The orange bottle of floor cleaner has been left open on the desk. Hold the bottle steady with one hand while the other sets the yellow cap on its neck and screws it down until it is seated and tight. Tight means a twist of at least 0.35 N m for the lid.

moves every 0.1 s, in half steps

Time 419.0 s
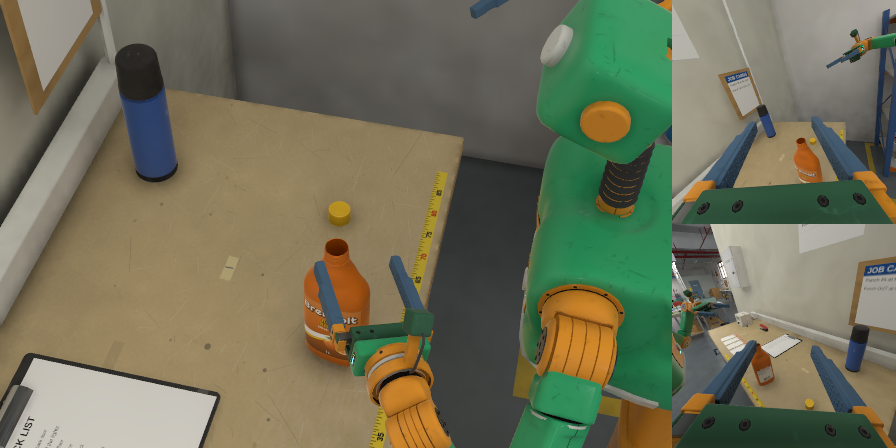C550 R541736550421516441444521580080e608730539 L506740433476508597596517522080e547777364

R503500497 L501500499
R496512496500504500500 L497508511
R487532493500510497500 L491524531503498500500
R482552490500516494500 L485540551504494499500
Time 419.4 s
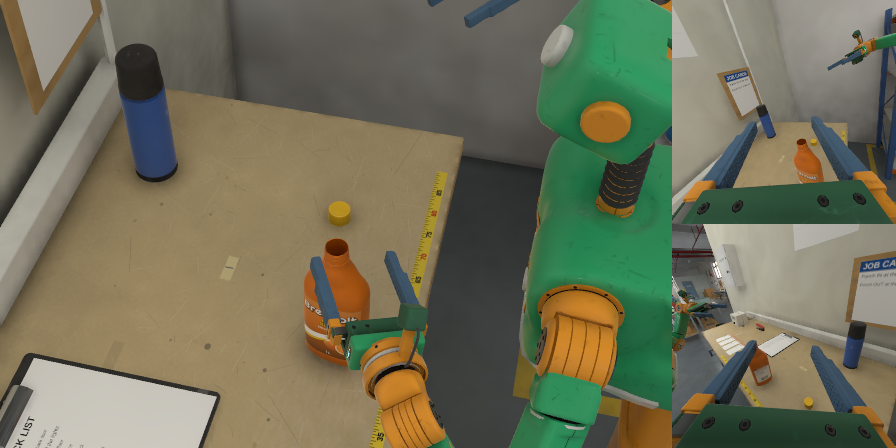C550 R539741549418517445449522583080e611730538 L504743439475506597596517523080e547778366

R478570485502520493500 L480554566506492497500
R476580484503522492500 L483562572506492497500
R475582485504522487500 L486568572506490497500
R478584485505520485500 L493574568504488499500
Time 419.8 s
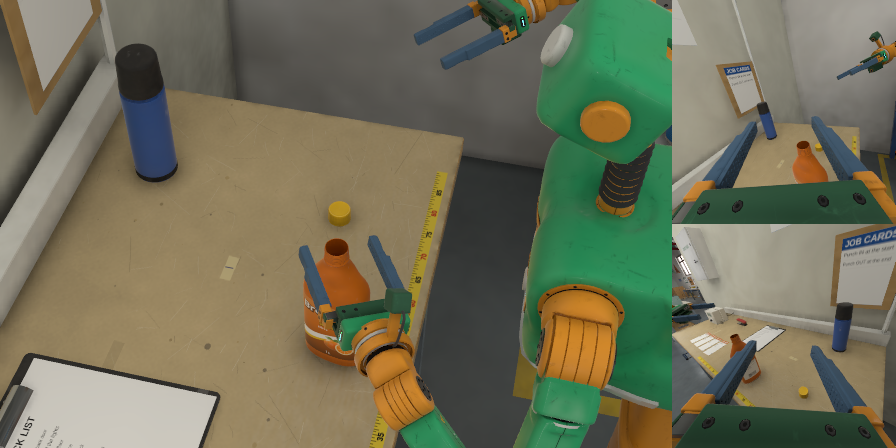C550 R533759547411523460465524591080e617729534 L500757455469501595594514530080e551787375

R478584485506520483500 L500578561503488497500
R476584487509520480500 L509584552504486496500
R475584485510518479500 L518590544503484494500
R475584485510518479500 L529594530502484493500
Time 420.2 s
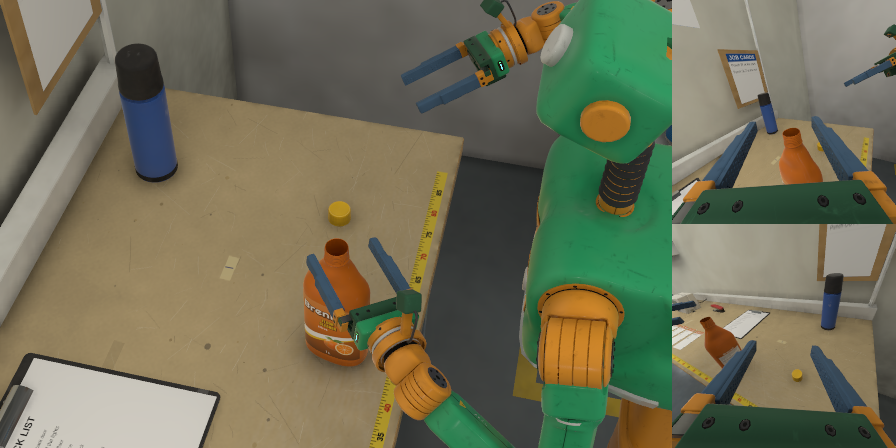C550 R528778544411537474482523596080e617730534 L502774467458498591590510542080e565793385

R473582487509518478500 L538594516500482492500
R472582488510516476500 L545594501499480490500
R469582488510516476500 L550590488497478489500e578474491
R468580490510516476500 L550584480495474489500e570470488
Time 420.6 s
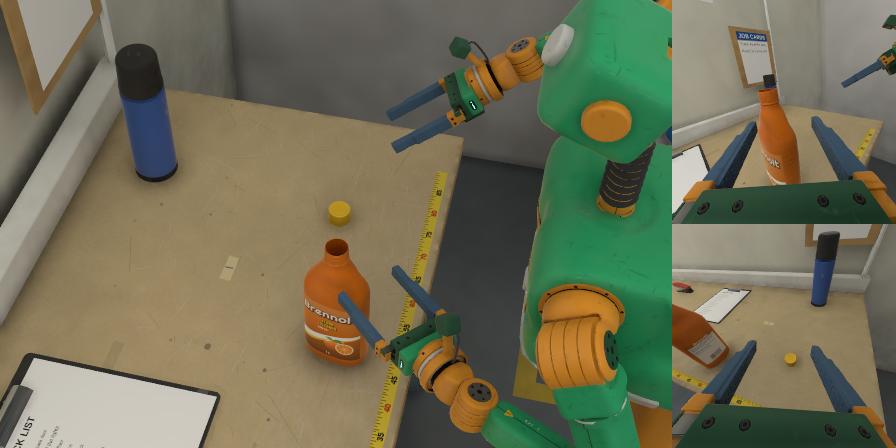C550 R521796542417554488497518598080e612733538 L512794467443502582582503557080e584790386

R466580491510516476500 L547580474492472486500e575466508
R463580491512514478500 L537572475489472483500e577464537
R462578492512514478500 L523558481488472481500
R462578495510516476500 L501542496489472483500e506498509
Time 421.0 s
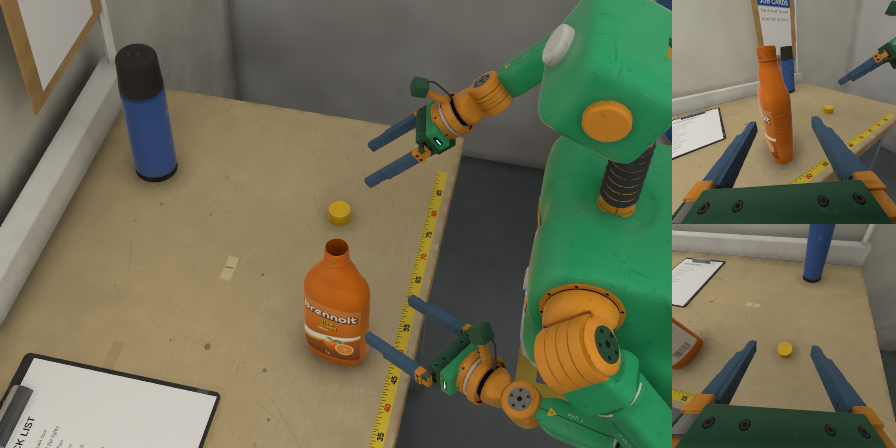C550 R513814541427568501510508599080e598740543 L518808463427517567567499574080e599782392

R462580492509516475500 L483530505488472484500e456526481
R463570491509512478500 L474522511486476486500e449534496
R470554492507508482500 L473518518488482484500e461528526
R483532497504506490500 L483508517493488490500e477518528
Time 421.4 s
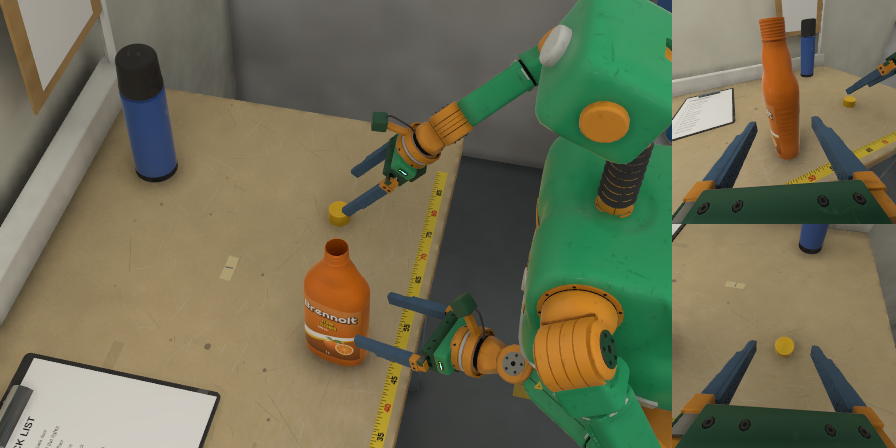C550 R506827539438577510517501599080e585753543 L513812466420529553555500584080e591788393

R493512498 L496502507e490508513
R501500499501502499500 Le497502500
hold
hold
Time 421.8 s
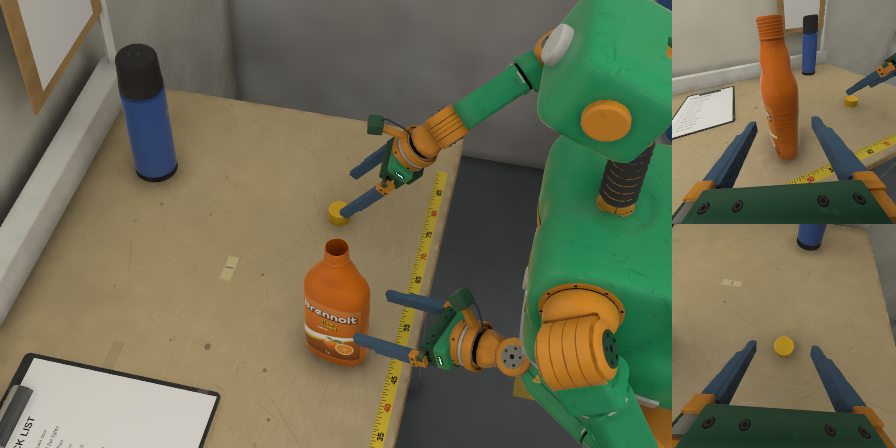C550 R506828540439579512519500598080e584755543 L512812467420531551553500585080e590789394

hold
hold
R499520499500500500494 L474508511500498500500
R494542500500500500489 L449516525500494500500
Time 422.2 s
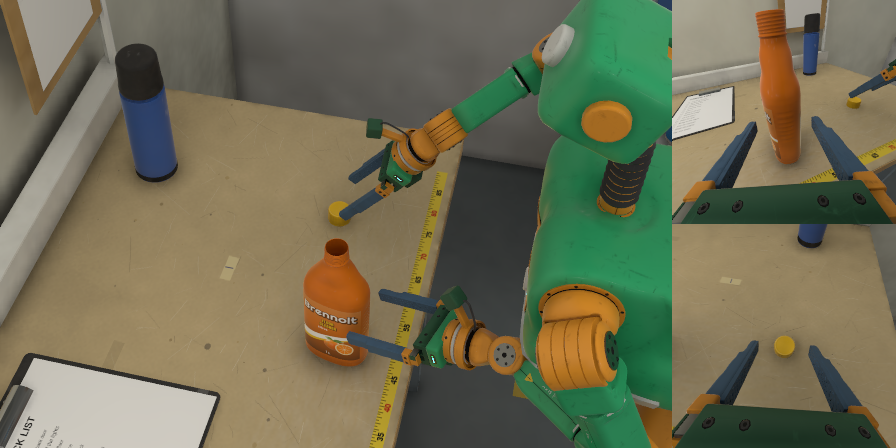C550 R505832540439579512519500598069e583756542 L508813469419531550552500585080e587790396

R490548501 L439518529500494500500
R487544501500500500495 L442516529500496500500
R487536501 L451512525
R489526500500500500494 L464506518
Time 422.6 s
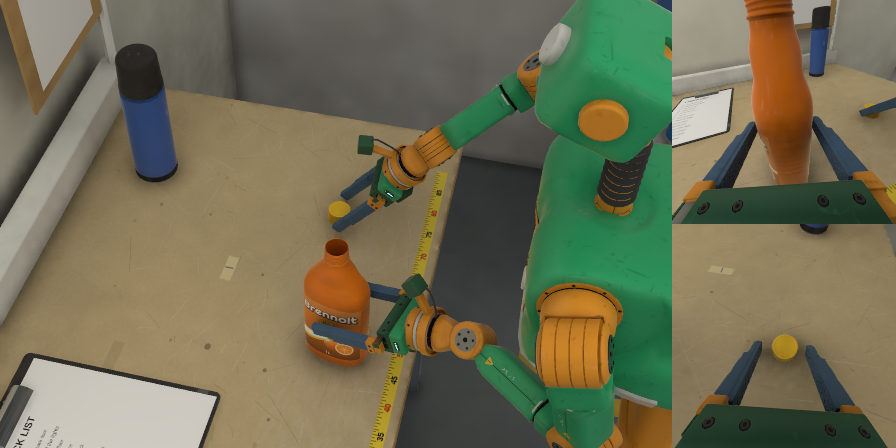C550 R502841541439579511518500598058e579763540 L496817475418531548550500587080e577794405

R493516498 L477504511501500499500
R496510499 L486504505
hold
hold
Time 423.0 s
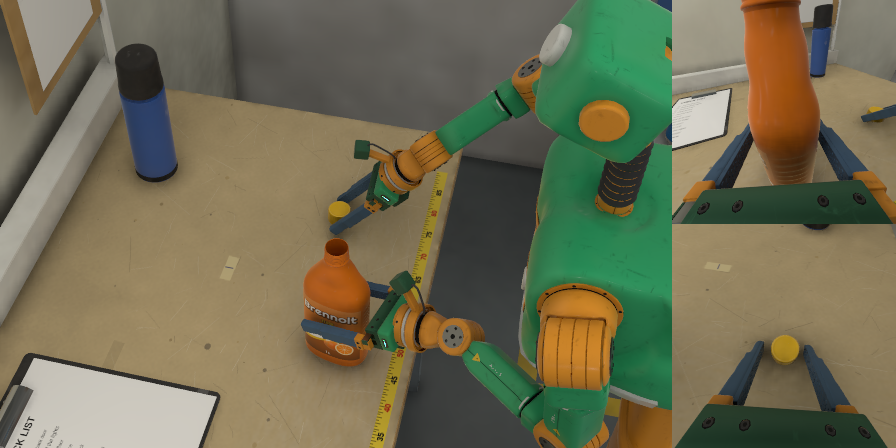C550 R501843541439579511518500598058e577764538 L493817477418531548550500587080e573794408

L501498499
R501498496501500501460 L501500499500500500460
R500498497500500500460 L501500499500500500460
R501500499500500500460 L501500499500500500460
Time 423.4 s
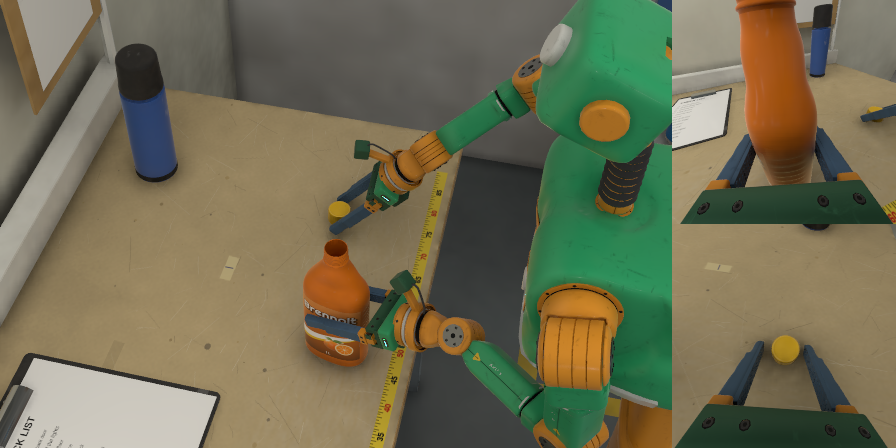C550 R501843541439579511518500598058e577765538 L493817477418531548550500587061e573794408

L500500497500500500460
L500500497500500500490
R501498496500500500461 L500500497500500500490
L500500497500500500490
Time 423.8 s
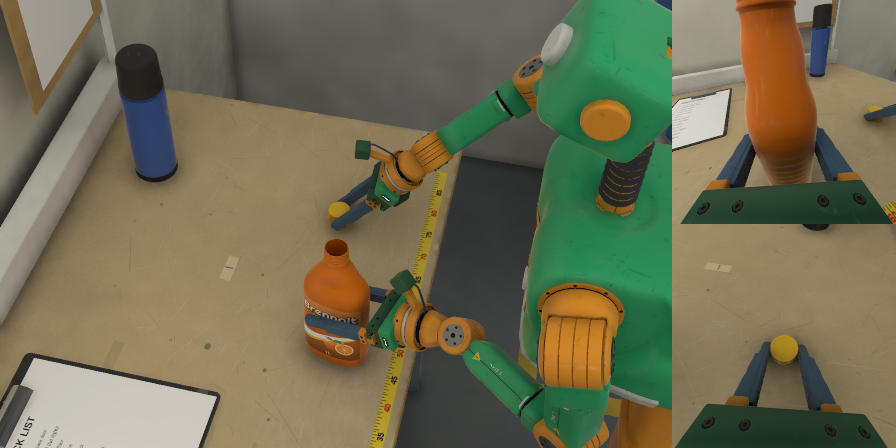C550 R501843541439578511519500598039e577765538 L493817477418531548550500587061e573794408

hold
hold
hold
hold
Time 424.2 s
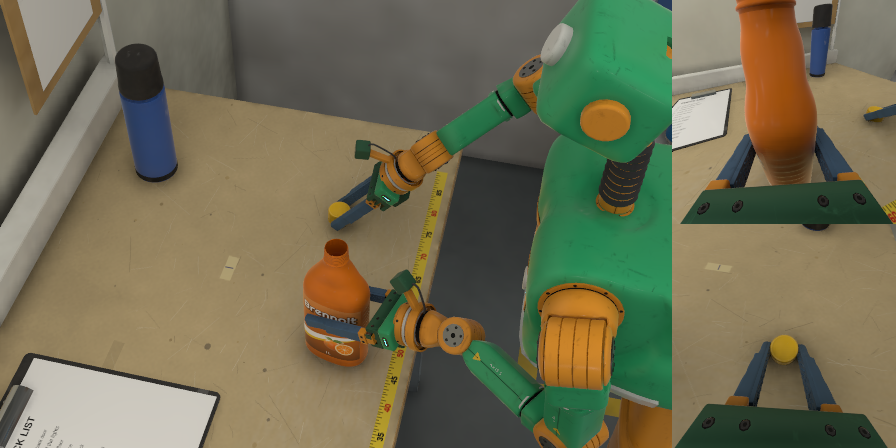C550 R501843541439578511519500598039e577765538 L493817477418531548550500587061e573794408

hold
hold
hold
R501498496
hold
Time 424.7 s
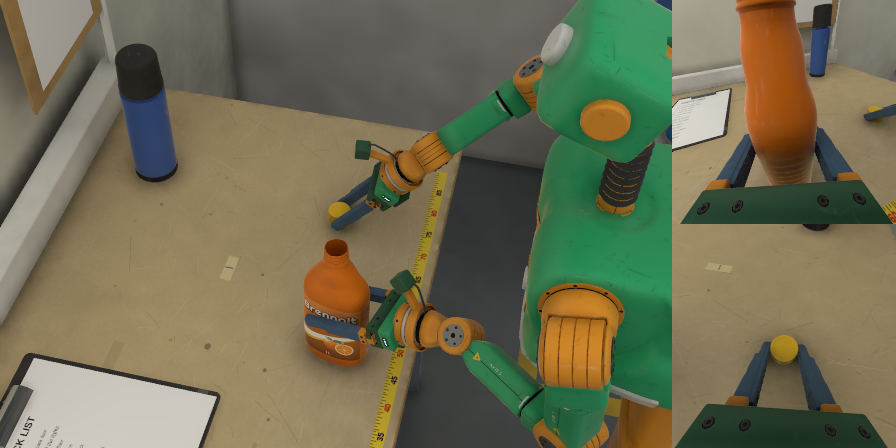C550 R501843540439578511519500598039e577765538 L493817477418531548550500587061e573794408

hold
hold
R503476486500492500500
R506450472500484500500
R509436452500480500500
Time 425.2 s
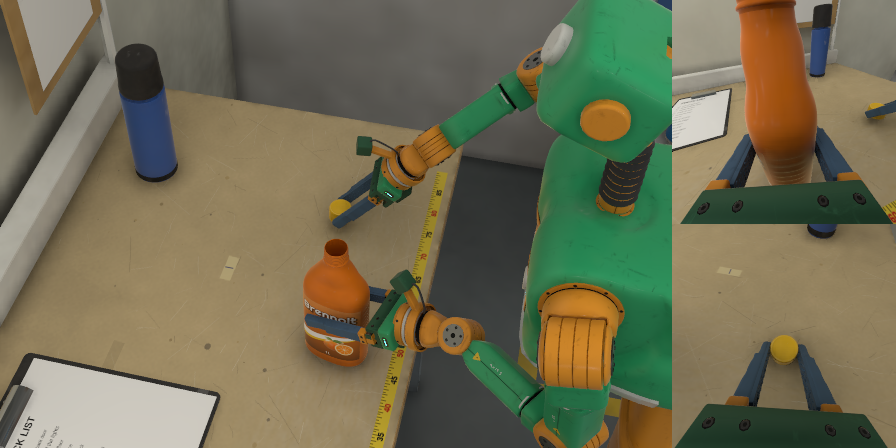C550 R502839539439578509515500599039e579761540 L493817477418531548550500587061e573794408

R510428435500478500500
R508422431500476500500 L501500496
R505416434500474500500
R501410443500474500500
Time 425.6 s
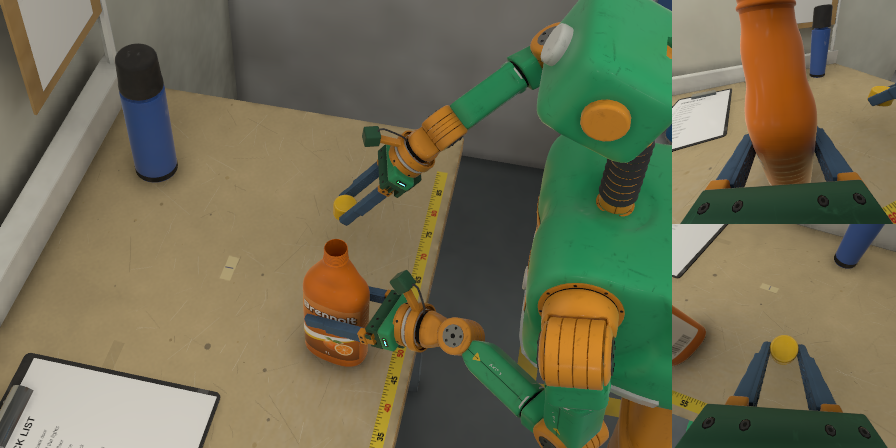C550 R503823526438579499498500600039e582752543 L493817477418531548550500587061e573794408

R497406453500476500500
R494404462500476500500
R494402462500476500500
R498404458499476501500
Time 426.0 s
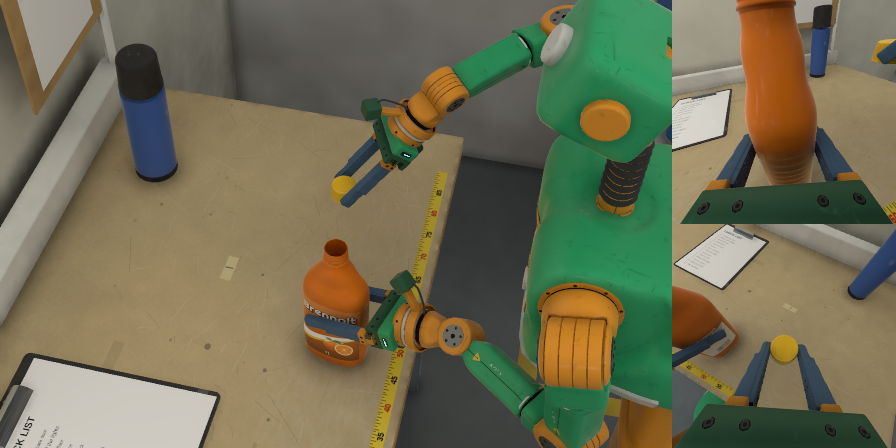C550 R502800516440579487479500598039e583746544 L493817477418530548550500587061e573794408

R502408448499474501500
R508418434500474500500
R517430420500476500500
R521446407499478501500
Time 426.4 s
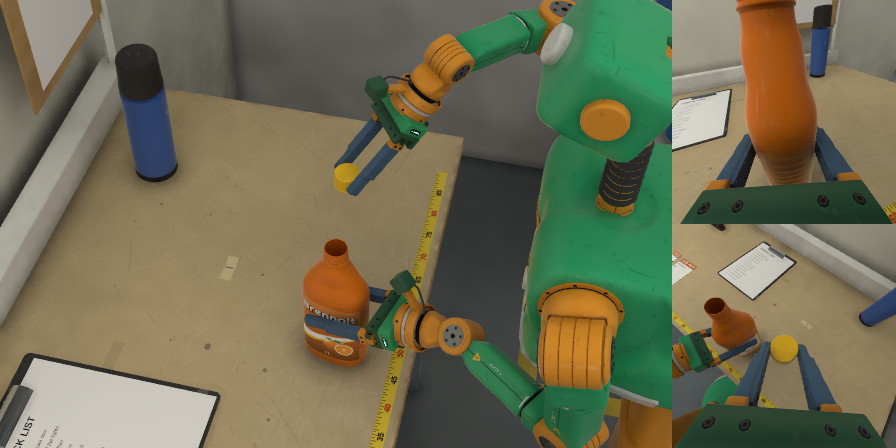C550 R504782503443579477462499592039e579743544 L493817477418530548550500587061e573794408

R522460401499478501500
R520474406497478500500
R517486417499478499500
R508492439499482499500
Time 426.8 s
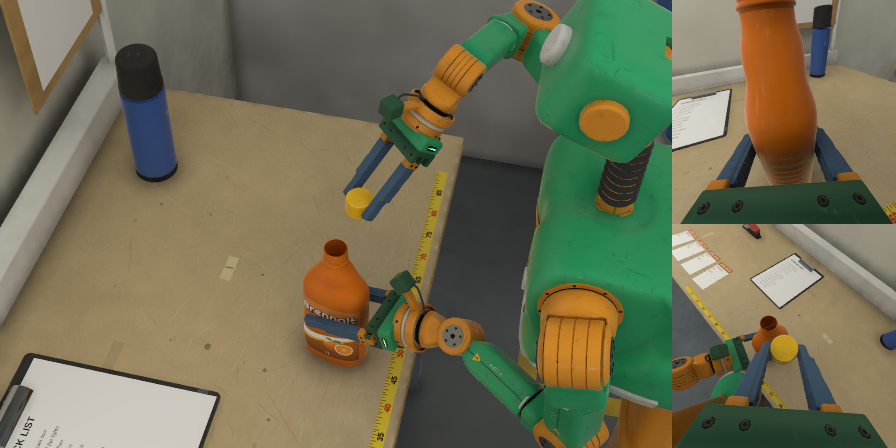C550 R507776484447579468448499585039e567743542 L493817477418530548550500587061e573794408

R502496462497488500500
R500498480499494501500
hold
hold
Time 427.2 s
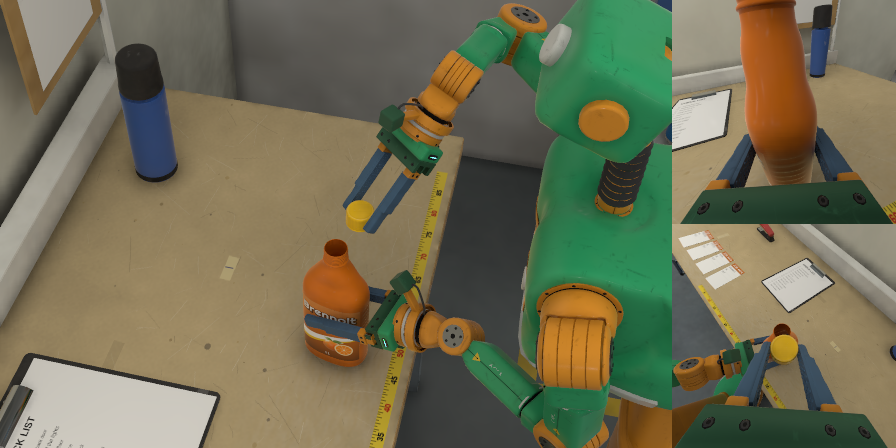C550 R507775479449578465443500582039e564743540 L493817477418530548550500586061e573794408

hold
R490504484496500507500e500504500
R479510470491500514500e497510497
R475514466488500517500 Le503498506
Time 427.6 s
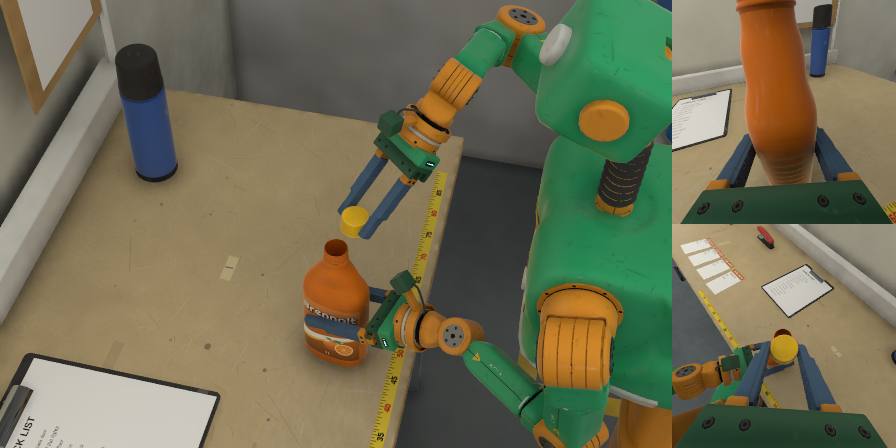C550 R505776476445575462443500582039e563744540 L493817477418530548550500587061e573794408

R475516468488500517500
R478516477490500515500
R486514486491500514500
R494510491494500508500
